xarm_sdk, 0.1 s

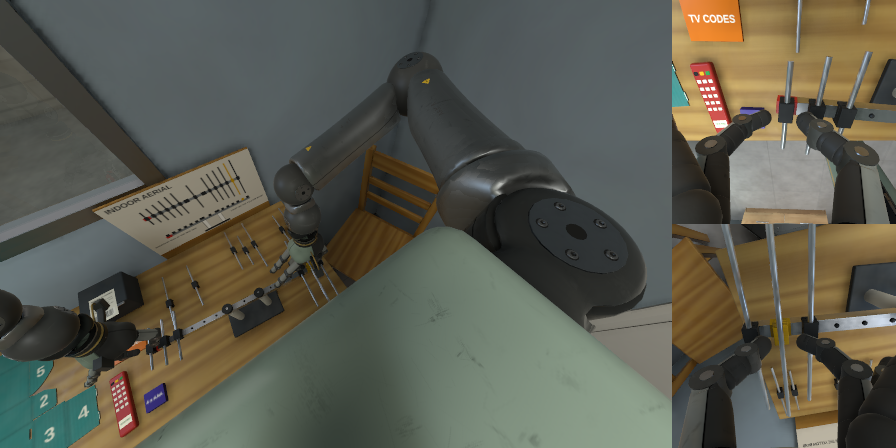R 368 -130 145, 1 6 -100, 12 99 6, 23, tips 0 -21 145, 23 102 129, 0 20 146, -23 98 133. L 420 311 143, 0 5 -100, -12 -99 -5, 23, tips 0 21 145, 23 -102 129, 0 -20 146, -23 -101 131. Base. Camera 111 -40 762, 43 -32 -84, -59 -81 0
right.set_servo_cartesian([367.6, -129.9, 144.8, 176.8, 0.0, 173.2])
right.set_gripper_position(158)
right.move_thumb(0.0, -21.4, 144.8)
right.move_index(23.0, 102.2, 129.2)
right.move_middle(0.0, 19.7, 146.4)
right.move_ring(-23.0, 98.5, 132.8)
left.set_servo_cartesian([420.1, 310.5, 142.7, -177.4, 0.1, -7.0])
left.set_gripper_position(158)
left.move_thumb(0.0, 21.3, 144.8)
left.move_index(23.0, -102.4, 129.4)
left.move_middle(0.0, -19.8, 146.4)
left.move_ring(-23.0, -100.8, 130.8)
base.move(0.0, 0.0, 0.0)

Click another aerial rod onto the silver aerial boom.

right.set_servo_cartesian([370.9, -130.8, 158.9, 176.8, 0.0, 173.2])
right.set_gripper_position(160)
right.move_thumb(0.0, -21.5, 144.8)
right.move_index(23.0, 102.0, 129.3)
right.move_middle(0.0, 20.0, 146.4)
right.move_ring(-23.0, 102.1, 129.2)
left.set_servo_cartesian([423.6, 306.9, 153.5, -177.4, 0.1, -7.0])
left.set_gripper_position(160)
left.move_thumb(0.0, 21.1, 144.8)
left.move_index(23.0, -102.7, 129.1)
left.move_middle(0.0, -19.3, 146.6)
left.move_ring(-23.0, -103.0, 129.4)
